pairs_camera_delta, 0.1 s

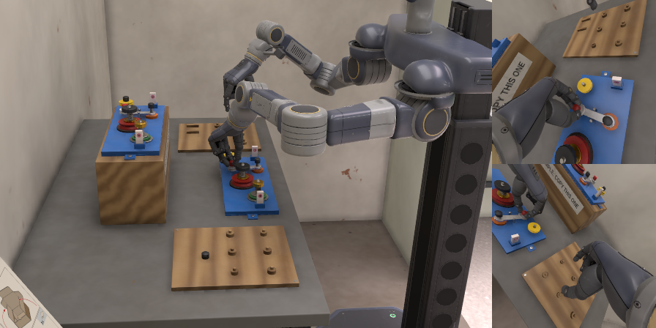R -22 -176 1851, -2 92 40, -87 19 -46, 40, tips 15 9 124, 15 84 125, 7 44 74, -10 40 66, -21 39 60. L -38 -7 1666, 11 91 41, 76 18 -62, 6, tips 14 -35 124, 24 -56 126, 6 -56 125, -10 -43 56, -22 -42 51. Base. Camera 693, 2 -92 -40

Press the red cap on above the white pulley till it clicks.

R: position x=+0 y=+0 z=+0 grip=-1 thumb thumb_x=+0 thumb_y=+0 thumb_z=+0 index index_x=+0 index_y=+0 index_z=+0 middle middle_x=+0 middle_y=+0 middle_z=-1 ring ring_x=+0 ring_y=+0 ring_z=+0 little little_x=+0 little_y=+0 little_z=+0 | L: position x=+0 y=+0 z=+0 grip=-6 thumb thumb_x=+1 thumb_y=-9 thumb_z=-3 index index_x=-1 index_y=+5 index_z=-2 middle middle_x=+0 middle_y=+3 middle_z=-2 ring ring_x=+0 ring_y=+0 ring_z=+0 little little_x=+1 little_y=+1 little_z=+1 | base forward=+0 left=+0 turn_left=+0.0
